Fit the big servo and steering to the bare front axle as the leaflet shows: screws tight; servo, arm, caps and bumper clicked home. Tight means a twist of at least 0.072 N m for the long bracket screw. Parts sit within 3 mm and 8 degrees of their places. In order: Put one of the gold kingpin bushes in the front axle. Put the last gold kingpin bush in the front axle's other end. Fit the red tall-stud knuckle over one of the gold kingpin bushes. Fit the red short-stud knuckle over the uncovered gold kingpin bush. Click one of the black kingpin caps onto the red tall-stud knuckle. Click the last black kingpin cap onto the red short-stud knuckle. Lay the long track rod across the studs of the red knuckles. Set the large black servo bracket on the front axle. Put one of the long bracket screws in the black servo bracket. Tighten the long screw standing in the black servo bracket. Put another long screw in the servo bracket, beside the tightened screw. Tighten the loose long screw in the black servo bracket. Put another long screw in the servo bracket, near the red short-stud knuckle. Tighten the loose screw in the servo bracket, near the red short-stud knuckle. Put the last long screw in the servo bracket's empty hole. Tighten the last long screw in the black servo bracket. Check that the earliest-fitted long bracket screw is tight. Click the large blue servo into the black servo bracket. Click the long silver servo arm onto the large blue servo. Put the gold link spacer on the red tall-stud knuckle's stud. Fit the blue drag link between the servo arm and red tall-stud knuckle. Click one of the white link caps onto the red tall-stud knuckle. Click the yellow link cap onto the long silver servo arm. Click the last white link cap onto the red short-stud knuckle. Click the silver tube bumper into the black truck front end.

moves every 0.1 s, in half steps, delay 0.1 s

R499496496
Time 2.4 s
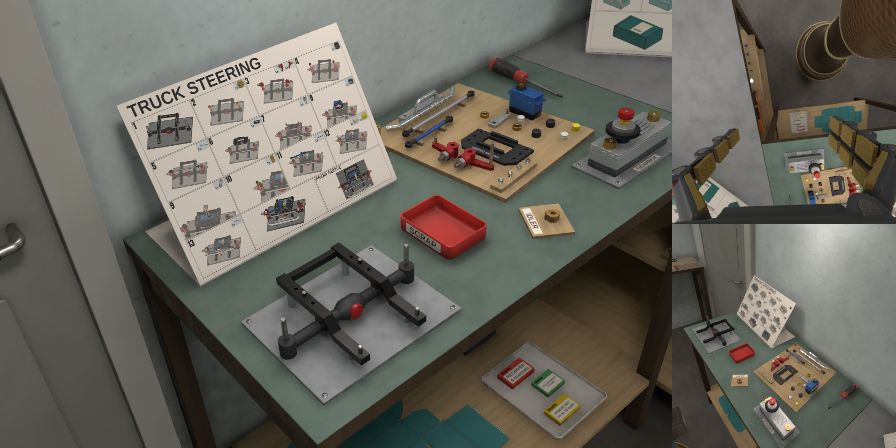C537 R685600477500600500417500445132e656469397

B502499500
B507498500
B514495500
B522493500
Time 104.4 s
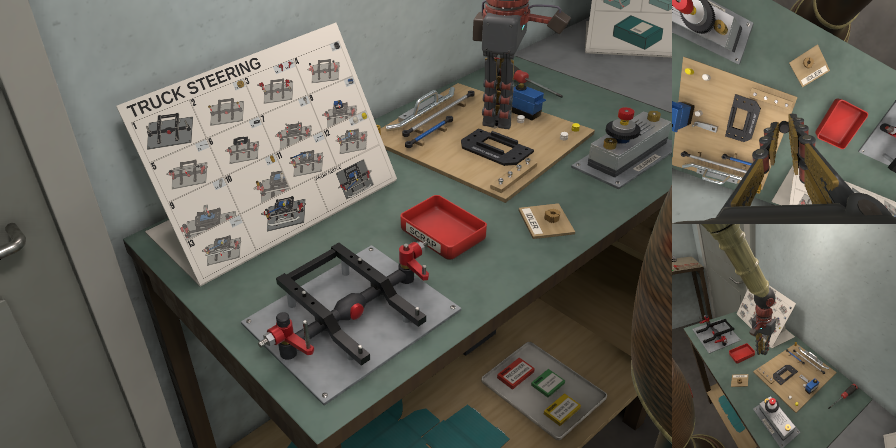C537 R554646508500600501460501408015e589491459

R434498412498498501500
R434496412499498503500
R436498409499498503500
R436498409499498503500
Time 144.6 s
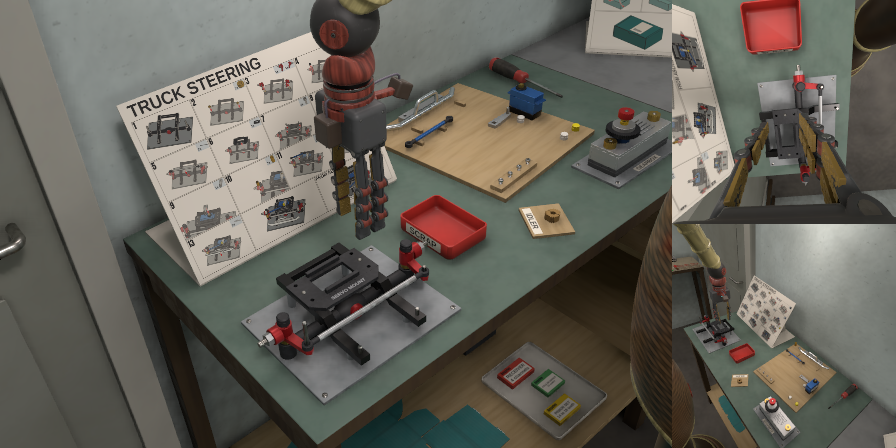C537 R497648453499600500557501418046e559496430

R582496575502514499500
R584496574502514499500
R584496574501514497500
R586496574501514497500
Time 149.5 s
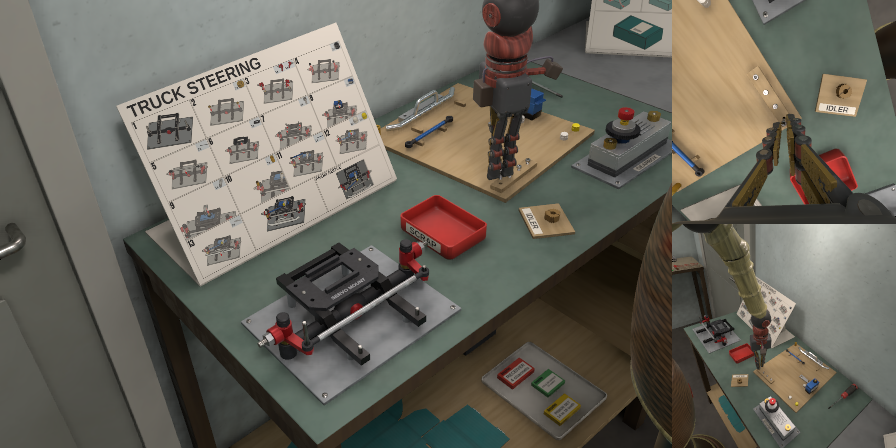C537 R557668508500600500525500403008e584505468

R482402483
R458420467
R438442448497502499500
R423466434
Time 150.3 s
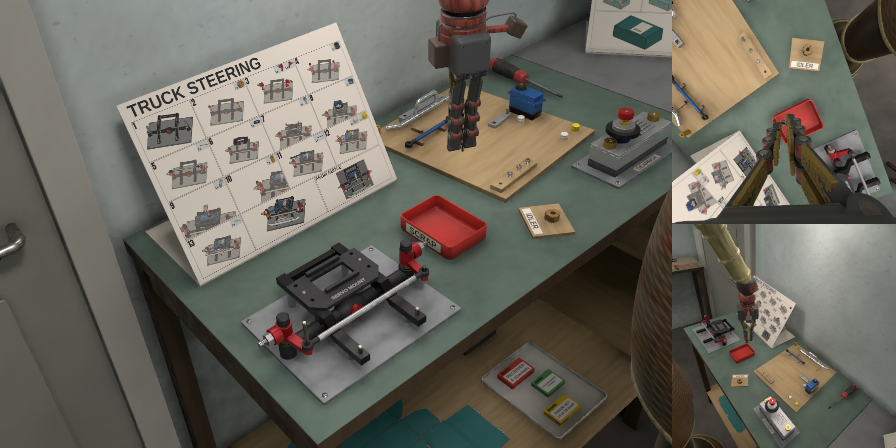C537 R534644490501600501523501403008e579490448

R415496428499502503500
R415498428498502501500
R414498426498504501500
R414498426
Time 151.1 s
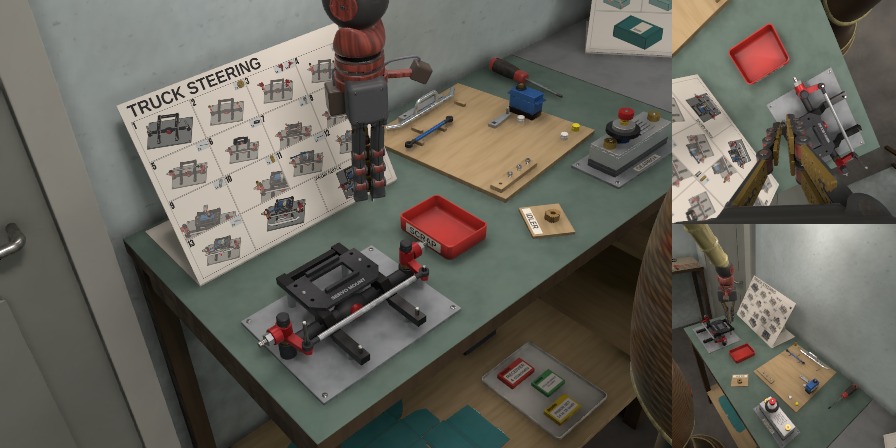C537 R497644460500600501518500402008e560495433

R415508428499502503500
R420520431499504503500
R428528437
R445538452
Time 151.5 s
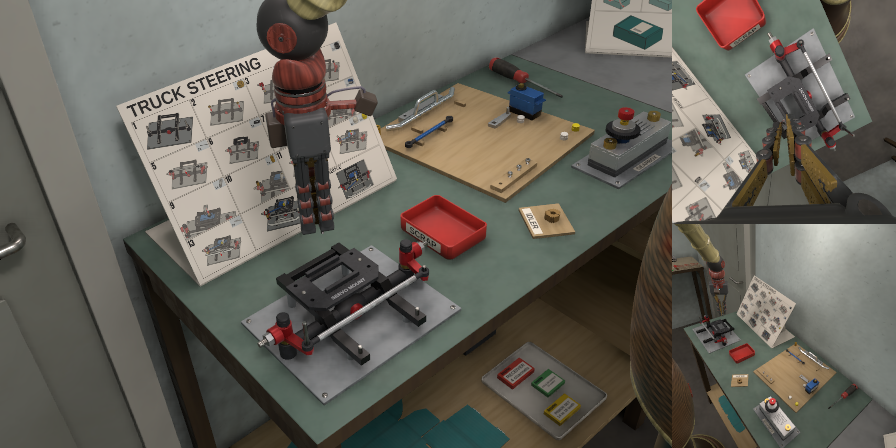C537 R478647445500600500516500401008e550502425

R468544470501502502500
R488540487
R499528496
R502516499
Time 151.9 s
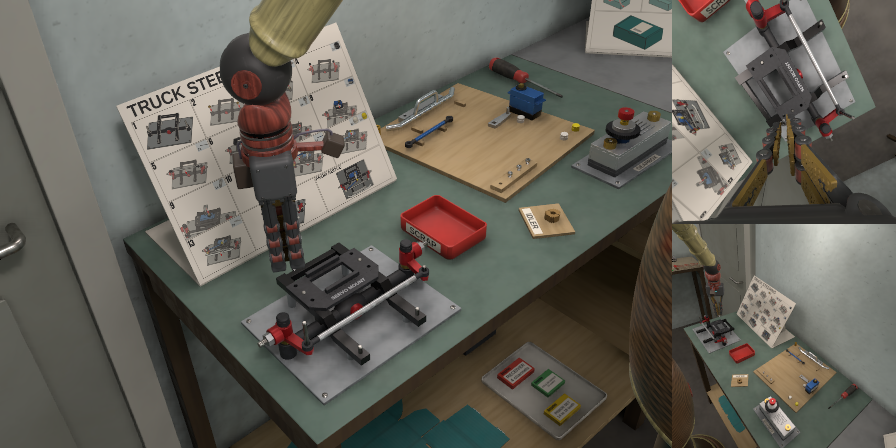C537 R470656437501600501515501401008e542511422

R504510499498500501500
R504504499
hold
R504498499
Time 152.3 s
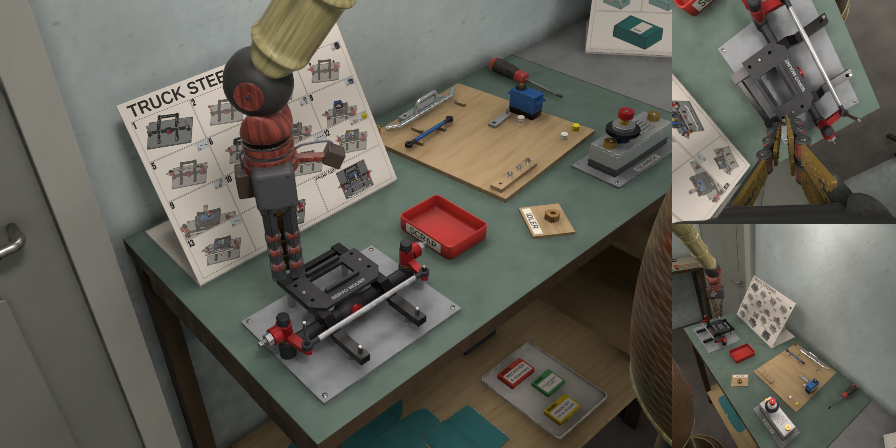C537 R469659437500600500515500401008e541513423

hold
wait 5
R502498499
R503502501
R503504501
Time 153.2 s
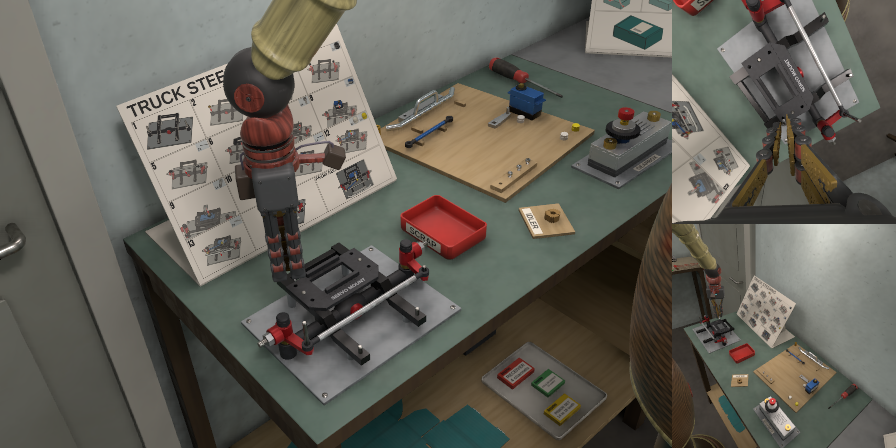C537 R469659437500600500515500401008e540513423

R504506501497500499500
R504506499
R504508499
R502508499
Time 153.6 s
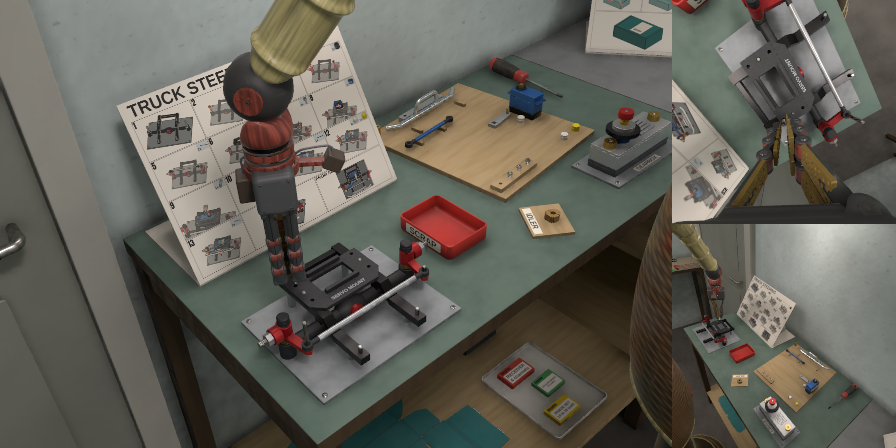C537 R469661438501600499515499401008e540515423

R502506499
R503506501
R504506501
R504506499
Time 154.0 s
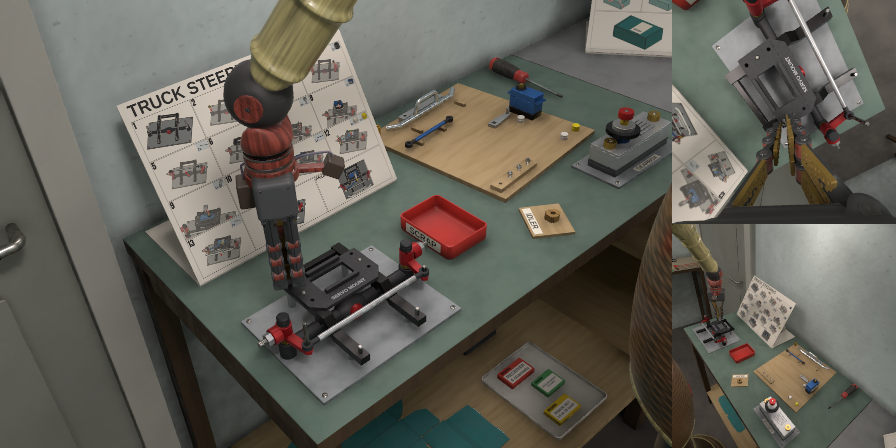C537 R469664438501600499515499401008e539516424

R502504499
R502504499
R502496499
hold
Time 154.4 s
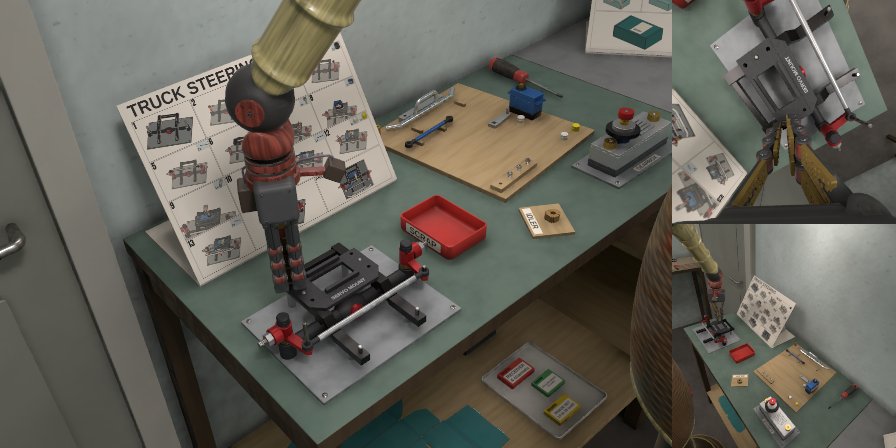C537 R469665438501600499515499401008e538517424

hold
hold
hold
hold
R503496503503546501500
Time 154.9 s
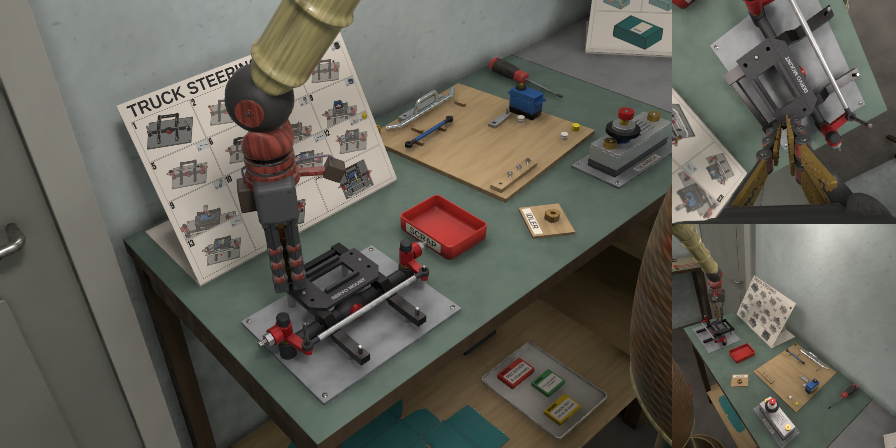C537 R469665438501600499515499401008e538517424

R504496505503592501500
R506496505503612501500
R506496505503614501500
R506496505502616499500
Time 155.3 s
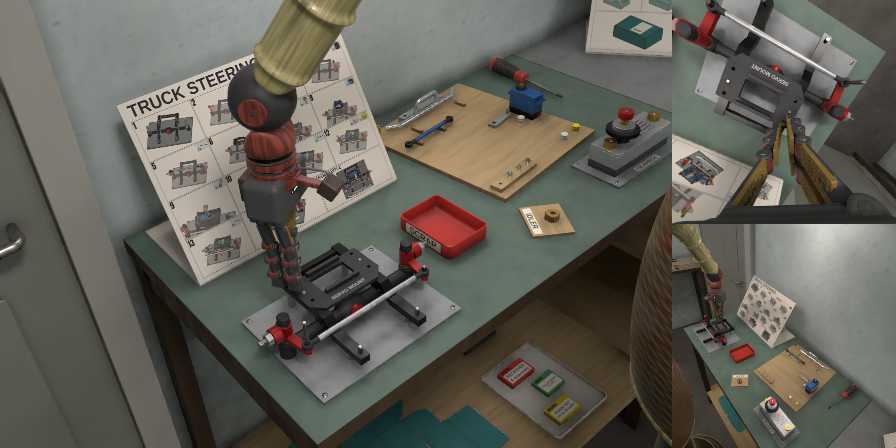C537 R470665439500600500445500417008e539516424

R508496504500608500505
R505496503500570500500
R502496499500520500500
R499496498500456500500
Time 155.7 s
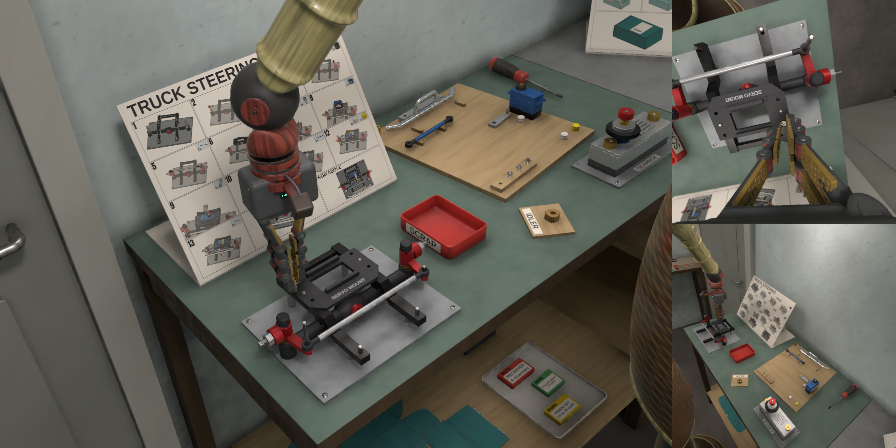C537 R470665439500600500411500455008e539516424

R498496494501404502500
R500498494501380502500
R502496493500378500500
R502494493500378500500
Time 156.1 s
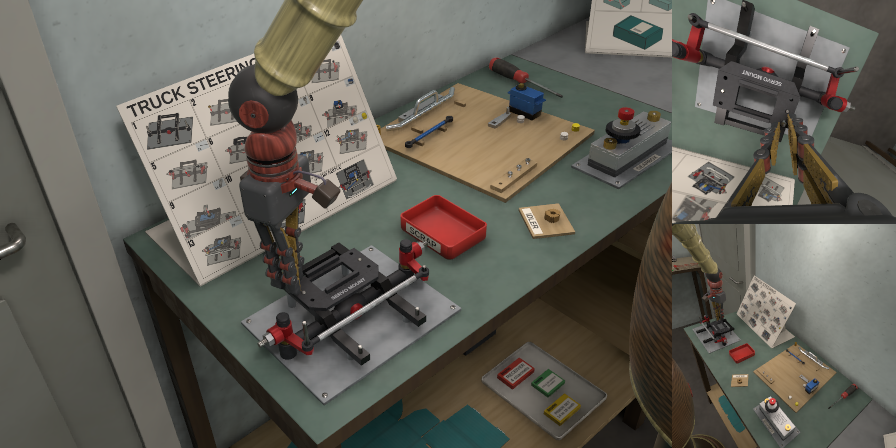C537 R470665438500600500458500409013e539517424

R502496493500378500500
R505496494500378500500
R506496494498380501500
R506496494498380501500
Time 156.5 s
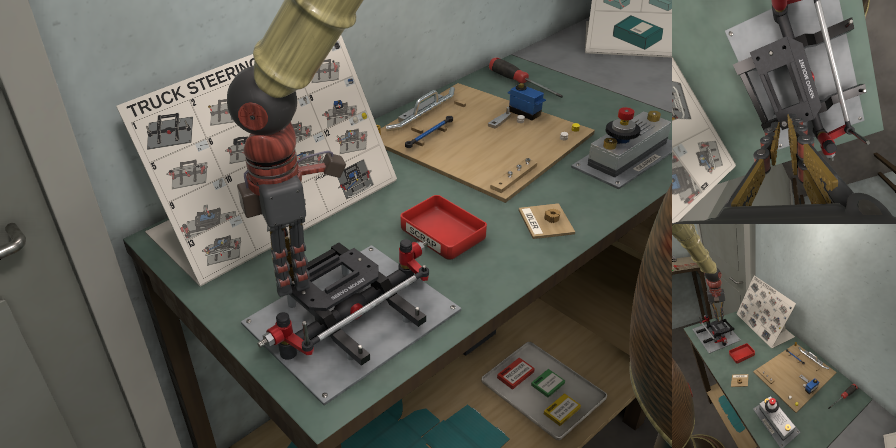C537 R470665437500600500544500410013e539516423

R509496495500386500495
R506496498500428500500
R504496499500482500500
R501498502500544500500
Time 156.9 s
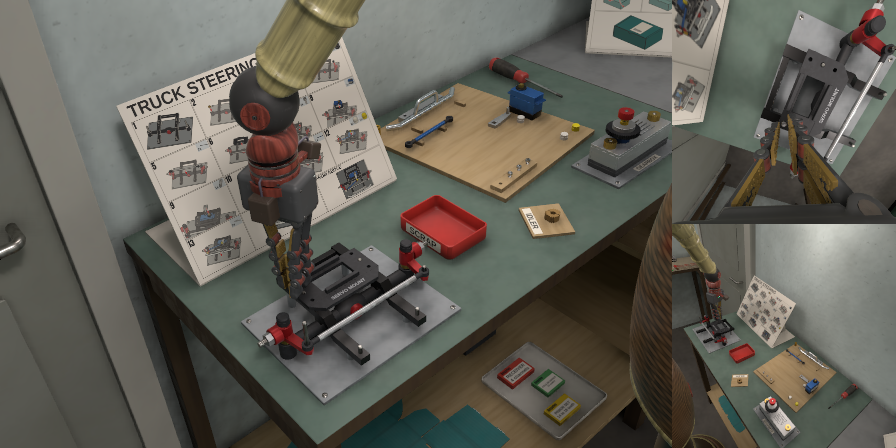C537 R470665437500600500589500454013e539516422

R499496503501592502500
R499496504500616500500
R499496504500622500500
R501496504500622500500
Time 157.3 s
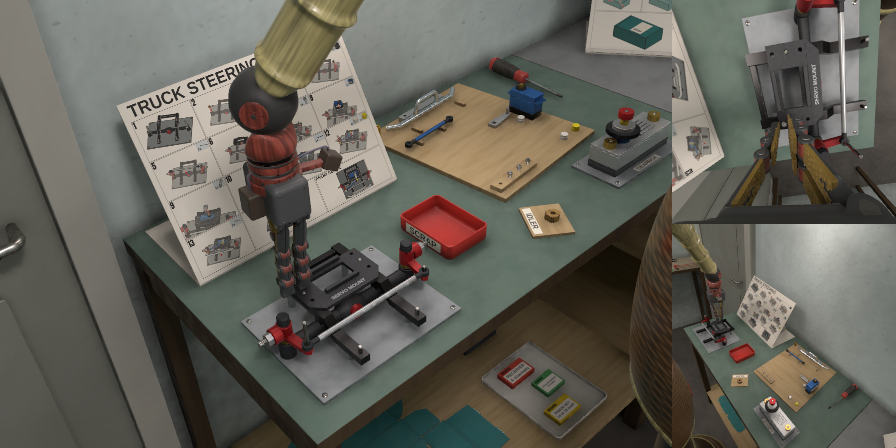C537 R470665437500600500532500405013e539517423

R502496506502620499500
R504496505502620499500
R504496505500622500497
R506496505501622502500
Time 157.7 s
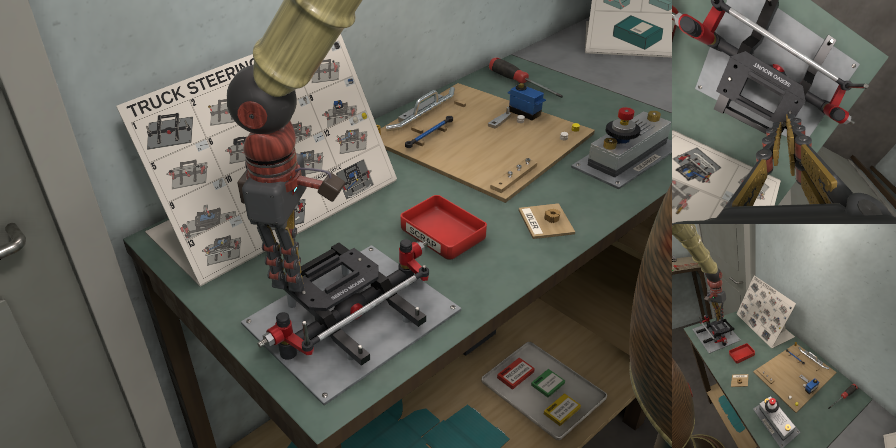C537 R470665439500600500457500410008e538517423

R508494504501614502505
R505494503500574500500
R502494499500520500500
R499494498500456500500
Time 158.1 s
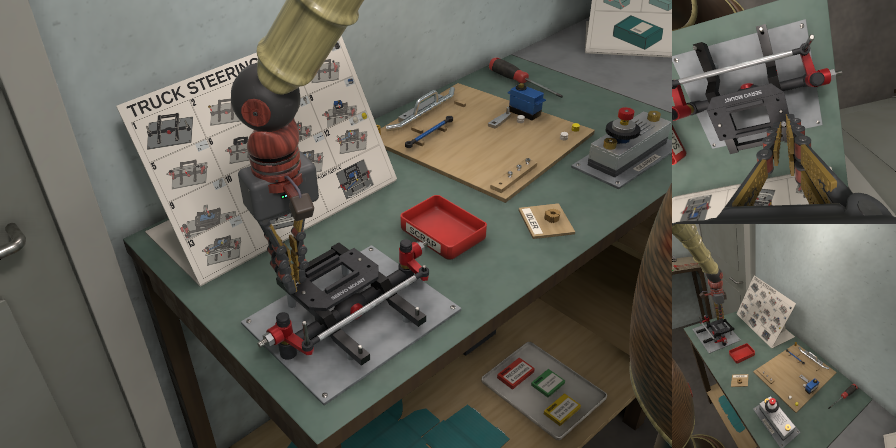C537 R470665439500600500411500455007e539516424

R499494496500406500500
R498496494500382500500
R502498493500378500500
R502496493498378501500
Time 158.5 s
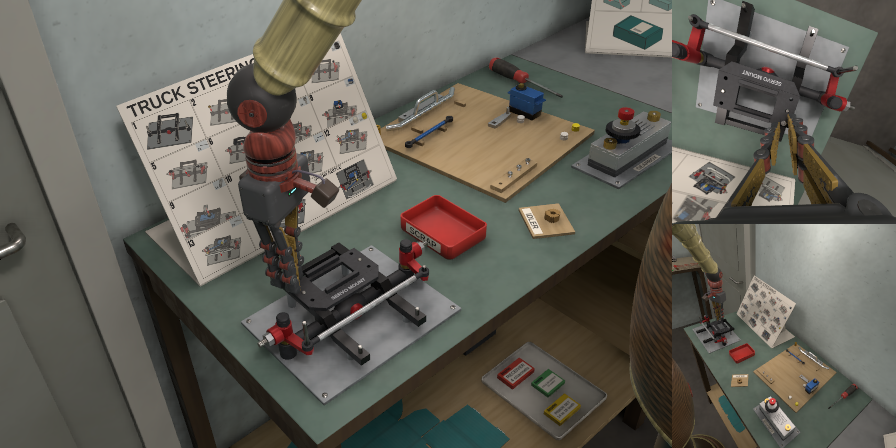C537 R469665439500600500458500409013e539517424

R504496492498378501500
R506496494500378500500
R506496494501378502500
R506496494501378502500
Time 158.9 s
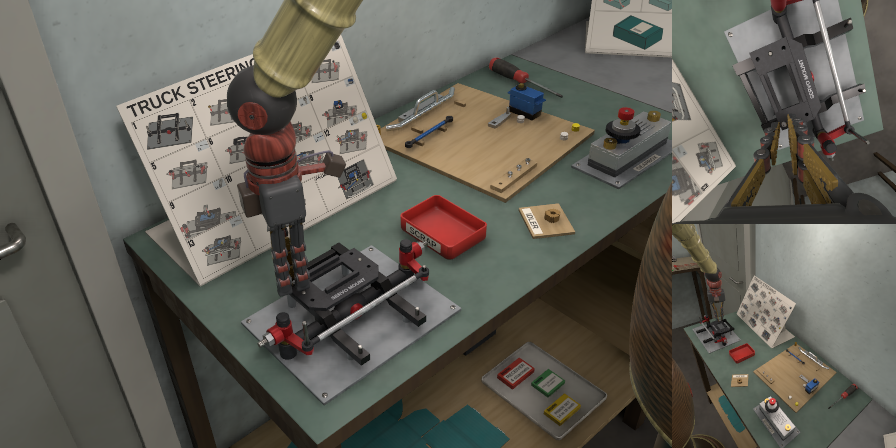C537 R470665437500600500554500416013e539516423

R507496496500386500495
R506496498500428500500
R504496499500482500500
R503496501500544500500
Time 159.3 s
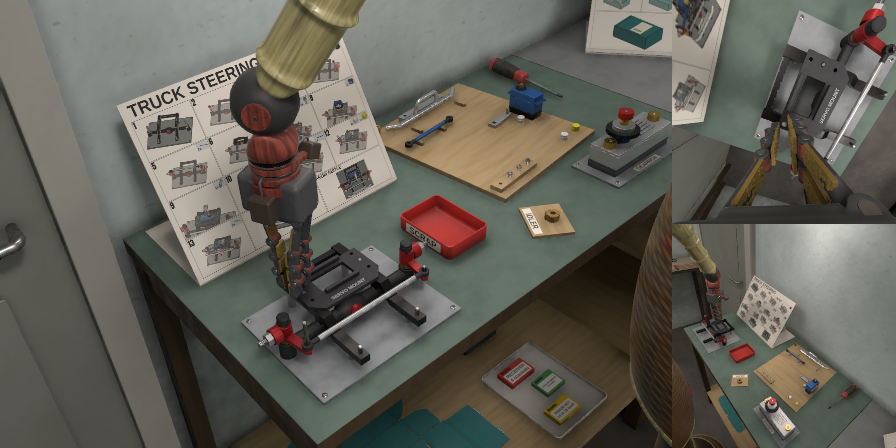C537 R470665437500600500589500455012e539516422

R499496503500592500500
R497496505500616500500
R499496504500622500500
R500496506501622502497
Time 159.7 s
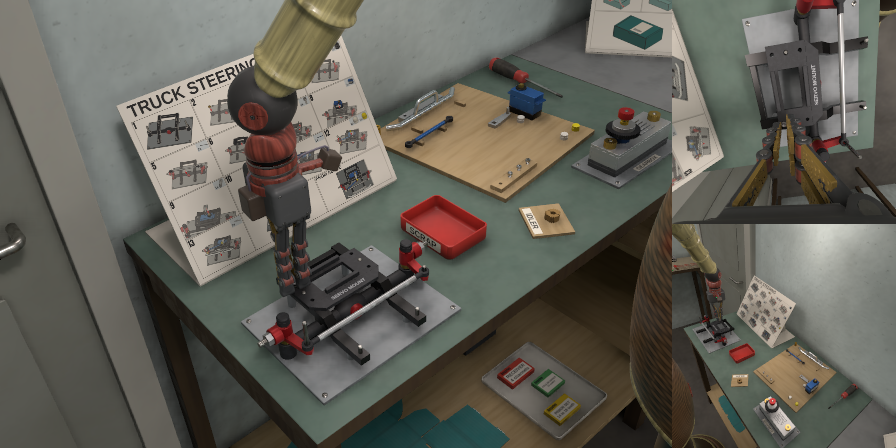C537 R470665437500600500543500410008e539516423

R502496506501622502500
R502496506502622499500
R504496505502622499500
R504496505501622502500
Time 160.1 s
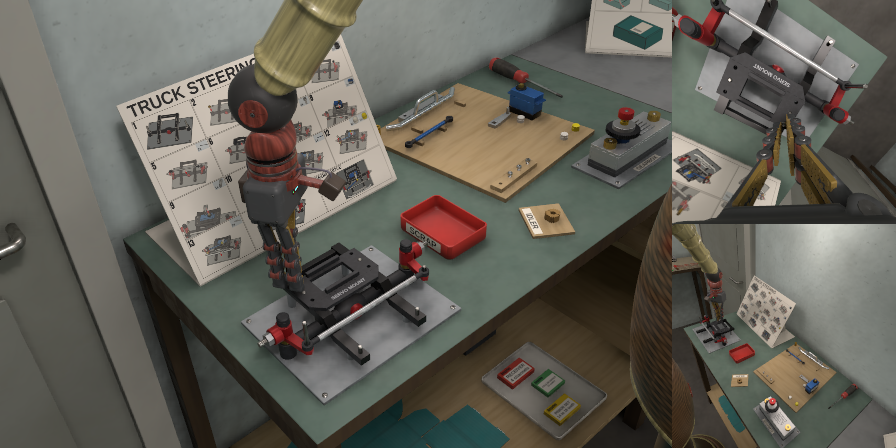C537 R470665438501600500456500410007e539517424

R506496505501614502505
R503496503500572500500
R503496501500528500500
hold
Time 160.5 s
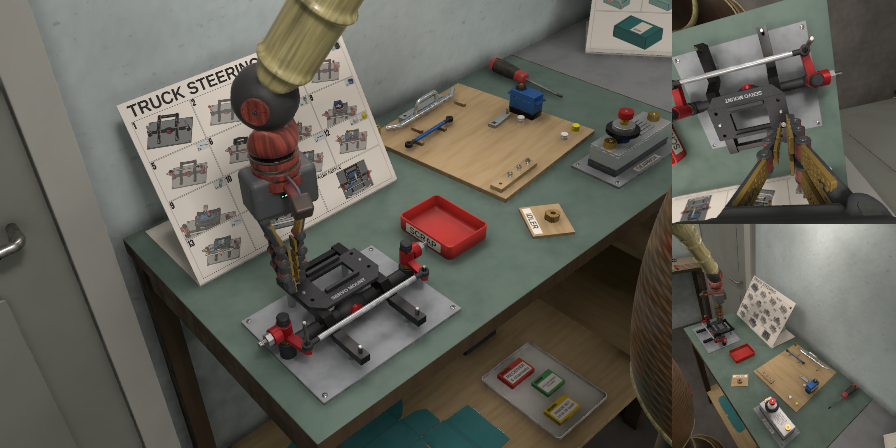C537 R471665439500600499411500455007e539517424

hold
hold
hold
hold
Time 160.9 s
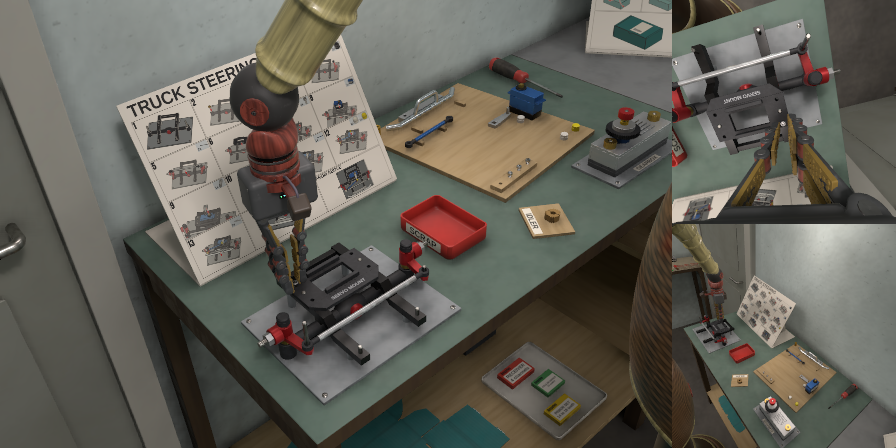C537 R470665439500600500410500456012e539517424

hold
R501496497500450500500
R499496496500400500500
R500496494501380502500
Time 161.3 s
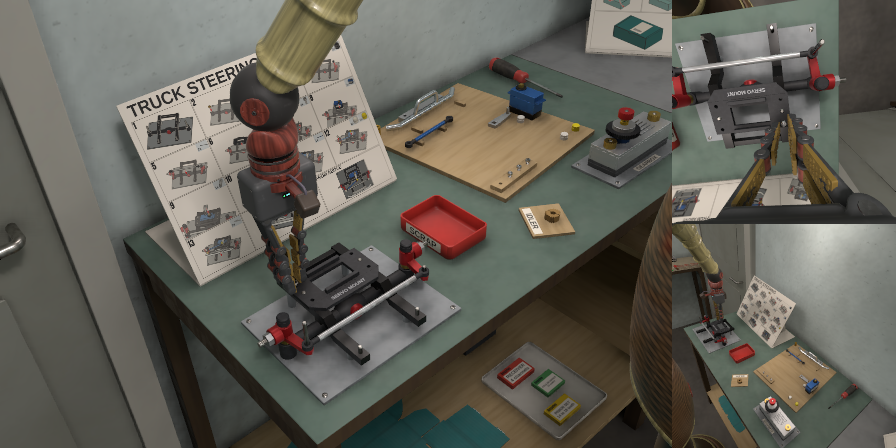C537 R470665439500600500424500436012e539517424

R502496493501380502500
R504496492500378500500
R502494493500378500500
R502496493500378500500
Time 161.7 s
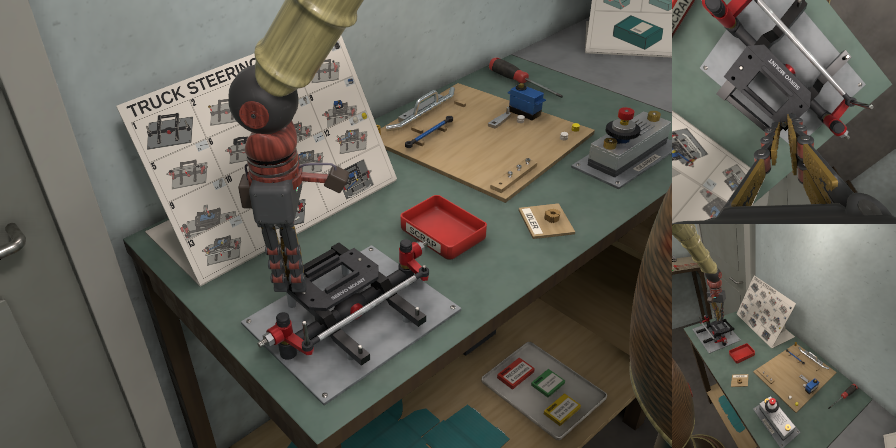C537 R470665438500600500501500400012e539516423

R505496494500378500500
R509496495500378500500
R509496495498388501495
R507496496500428500500
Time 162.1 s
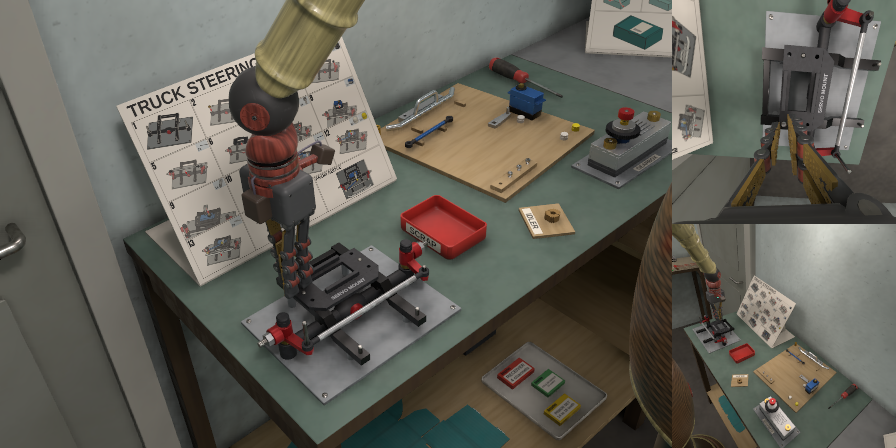C537 R471665437500600500584500445012e539516423

R504496499500482500500
R501496502500544500500
R501498502500594500500
R499498504500616500500
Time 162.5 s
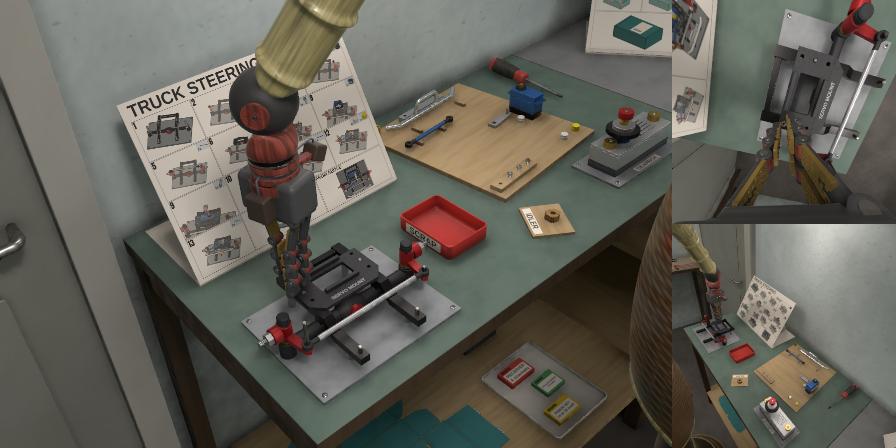C537 R470665437500600500577500436008e539516422

R499498504500622500500
R502496506500622500500
R502496506502622499500
R504496505502622499500
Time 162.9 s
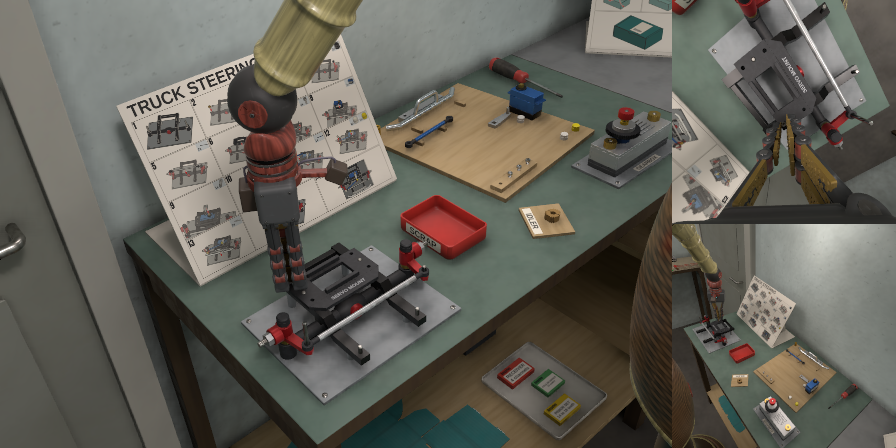C537 R470665438500600500499500400008e539517423

R506496505501622502500
R506496505501620502500
R508496504500612500505
R505496503500574500500
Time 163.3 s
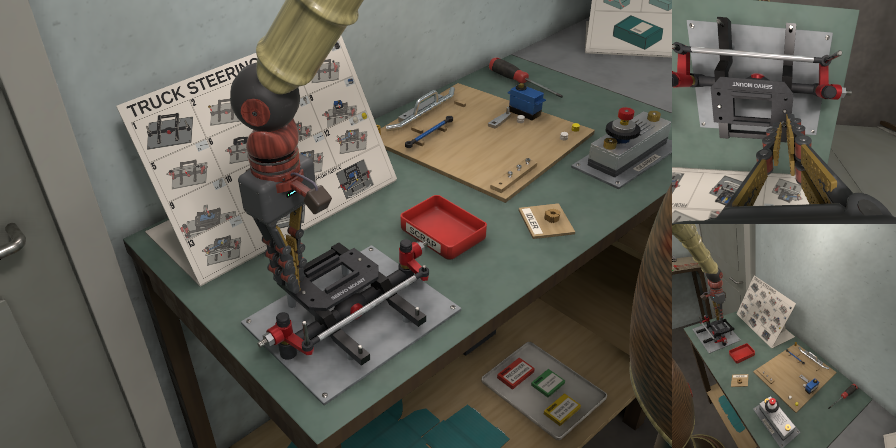C537 R470665439500600500423500437008e539516424

R503496501500522500500
R501496497500456500500
R499496496500404500500
R498496494501382502500
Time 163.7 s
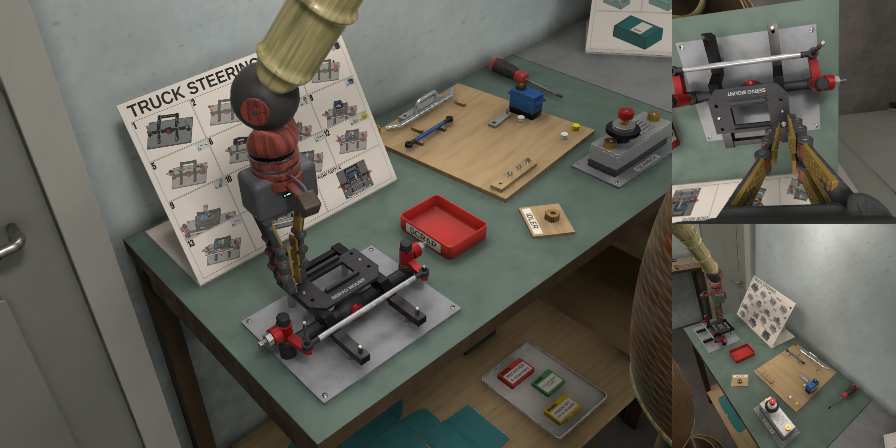C537 R470665439500600500423500436013e539516424

R500496494501378502500
R504496492500378500500
R504496492500378500500
R504496492500378500500
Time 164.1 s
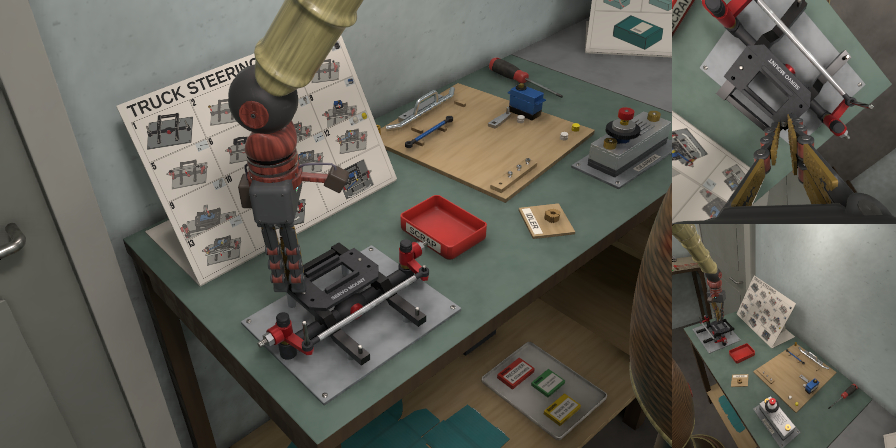C537 R470665438500600500501500400013e539516423

R505496494500378500500
R507496496500378500500
R507496496500388500495
R507496496500428500500
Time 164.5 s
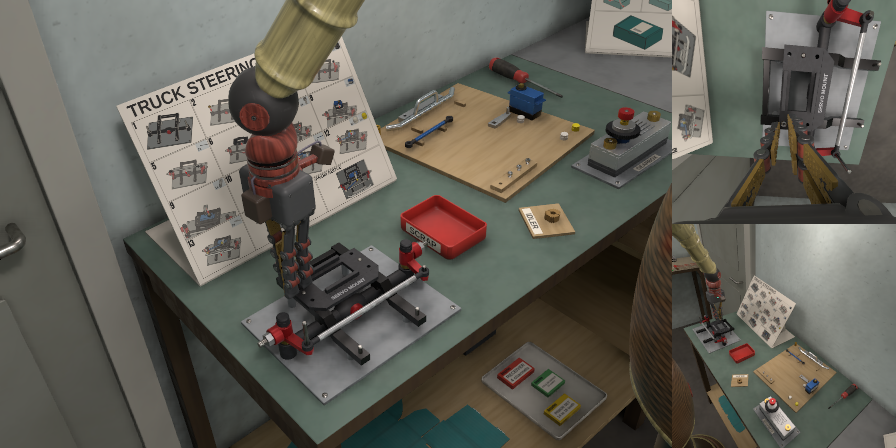C537 R470665437500600500578500438013e539516423

R504496499500482500500
R503496501500546500500
R499496503500594500500
R499496504500616500500
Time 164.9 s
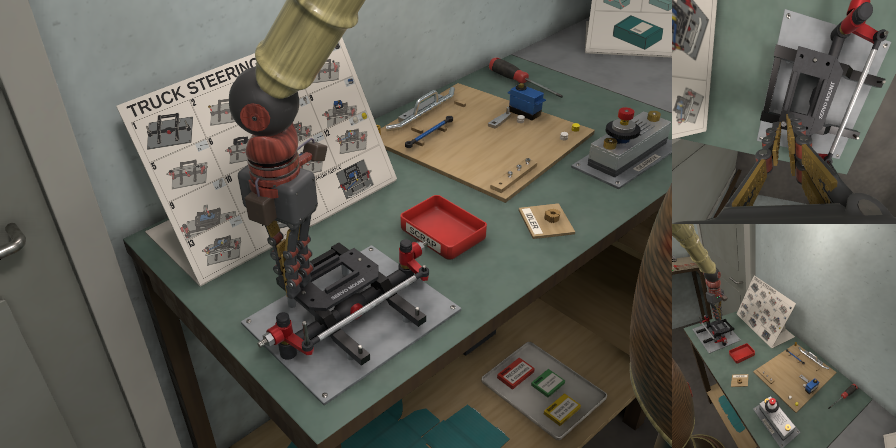C537 R470665437500600500576500436009e539516422

R501496504501620502500
R502496506501620502497
R502496506500622500500
R504496505500622500500
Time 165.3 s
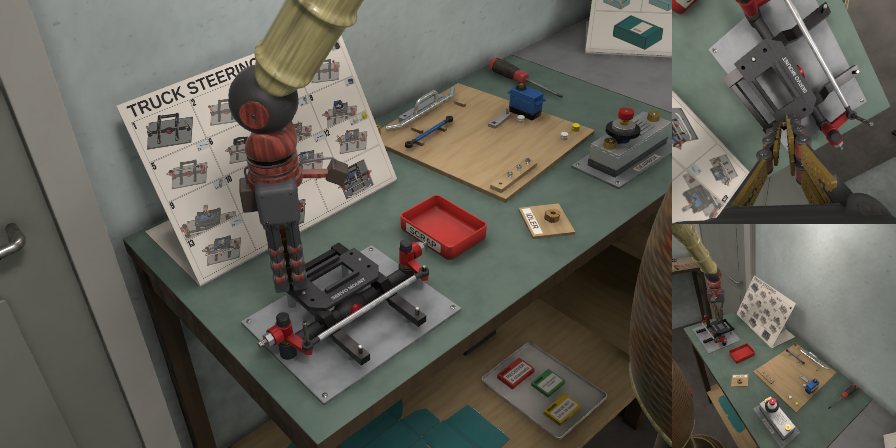C537 R470665438500600500500500400008e539516423

R504496505500622500500
R506496505500622500500
R508496504502614499505
R505496503502572499500
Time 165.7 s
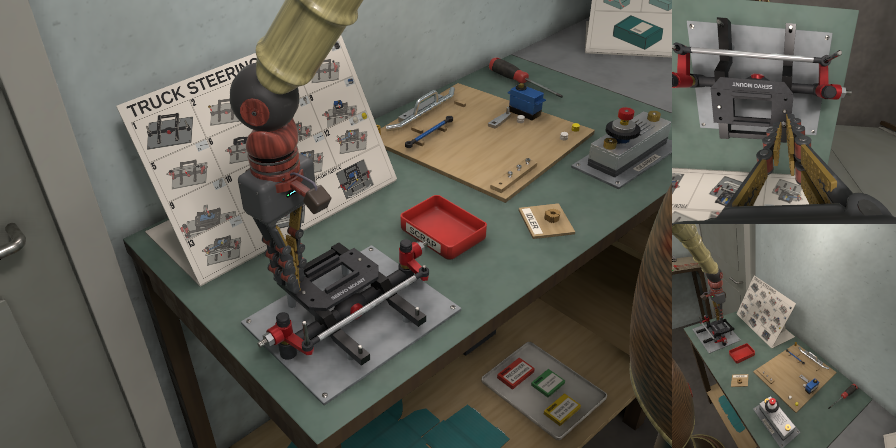C537 R470665439500600500422500437007e539516424

R504496501500520500500
R501496497500456500500
R499496496500406500500
R498496494500382500500
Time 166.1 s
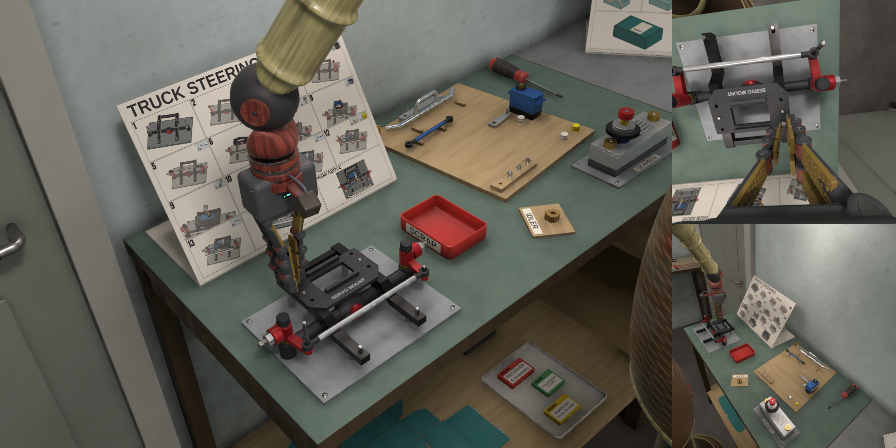C537 R470665439500600500431500428013e539517424

R500496494498378501500
R502496493498378501500
R504496492501378502500
R506496492501378502500
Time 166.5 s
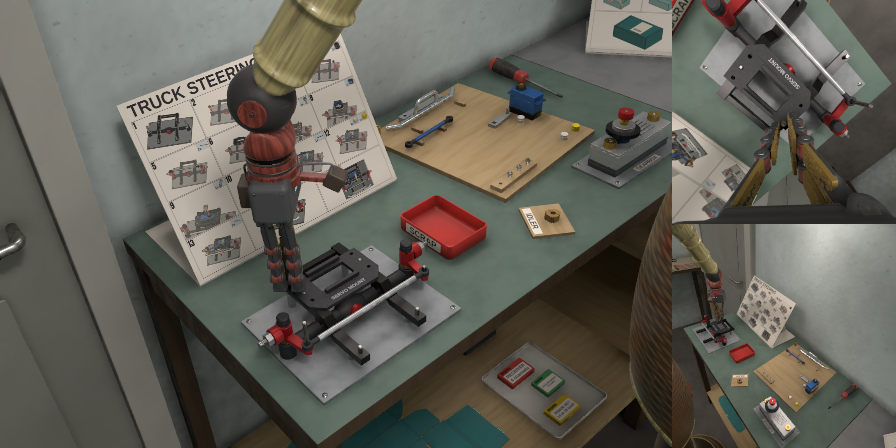C537 R470665438500600500501500400013e539517423

R506496494500378500500
R507494496500378500500
R507496496500386500495
R505496496500428500500
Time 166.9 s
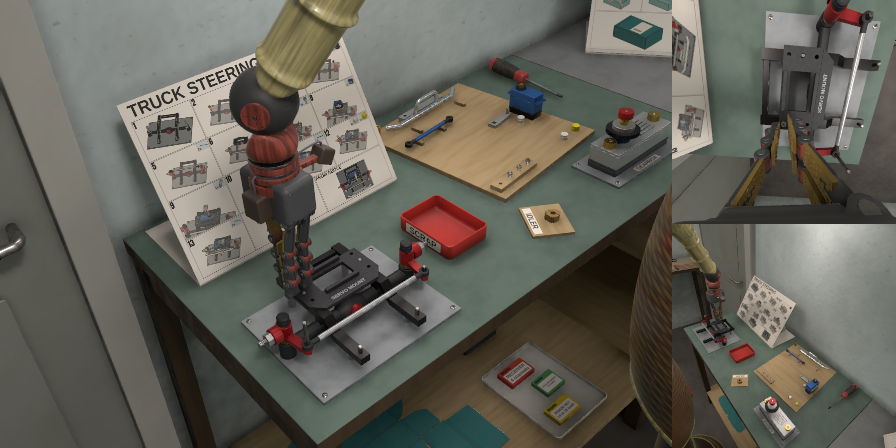C537 R470664437500600500578500438013e539516423

R504498499500482500500
R501496502500546500500
R499496503500594500500
R499496504500616500500
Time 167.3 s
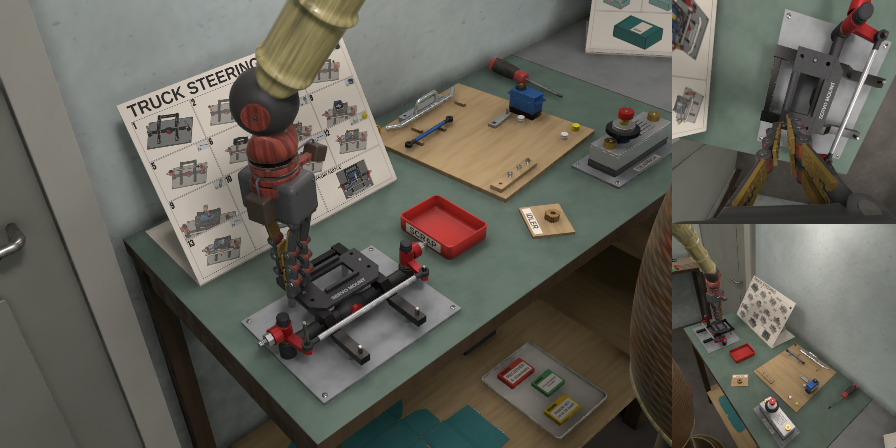C537 R470665437500600500569500428008e539516423

R501496504500620500500
R502496506501622502500
R504496505501622502500
R504496505500622500500
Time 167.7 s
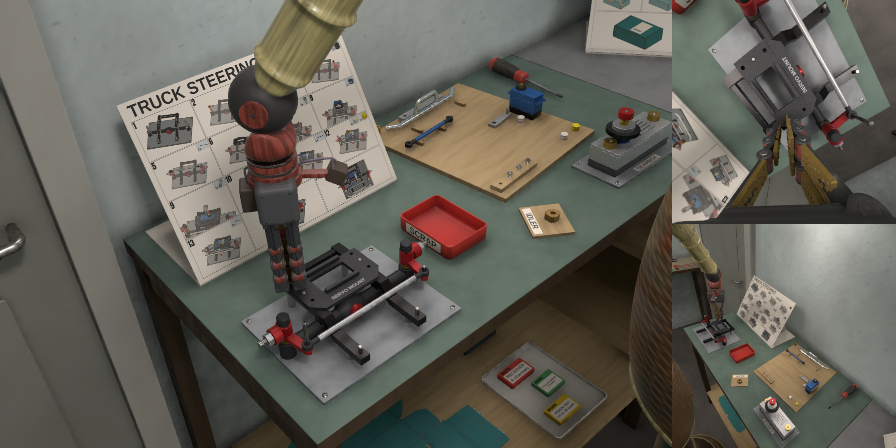C537 R470665438500600500499500400008e539516423

R506496505500622500500
R506496505502622499500
R508496504502612499505
R505496503500572500500
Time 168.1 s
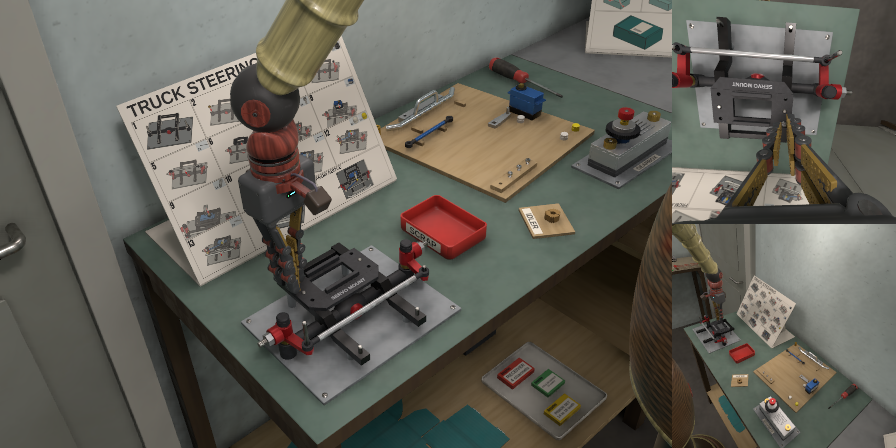C537 R470665439500600500417500444008e539516424

R504496501500530500500
R502496499500506500500
R502496499
hold
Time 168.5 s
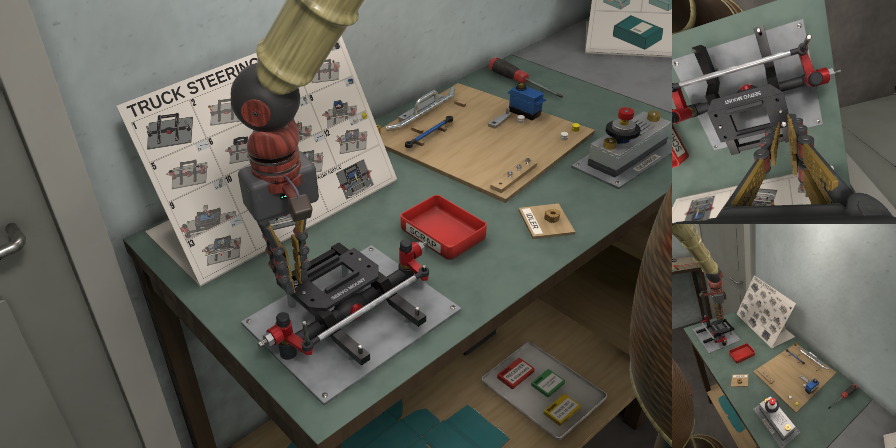C537 R470665439500600500410500456013e539516424

hold
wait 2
R501496497500450500500
R501496496500400500500
R500496494498380501500
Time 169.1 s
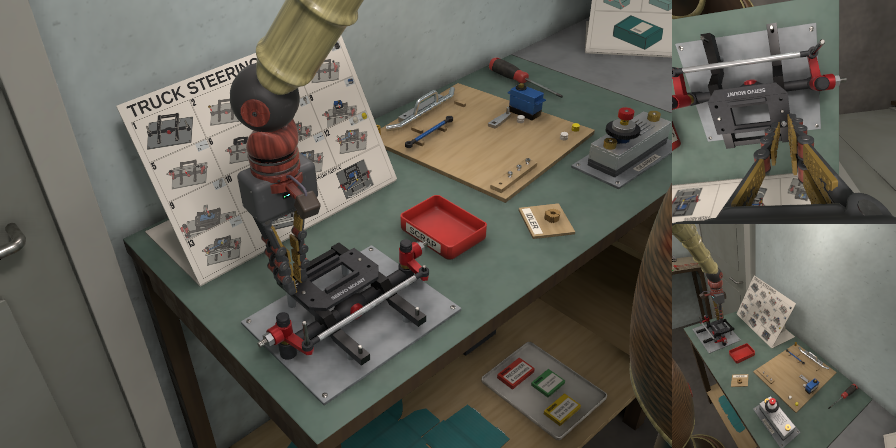C537 R470665439500600500423500436013e539516424

R500496494498378501500
R500496494500378500500
R502496493501378502500
R506496492500378500500
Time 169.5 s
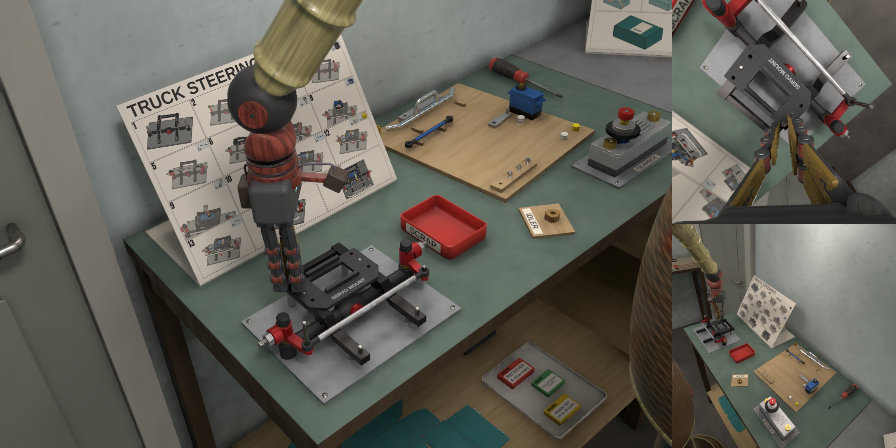C537 R470665438500600500501500400013e539517423

R506494494500378500500
R507494496500378500500
R507496496498388501495
R507498496500428500500
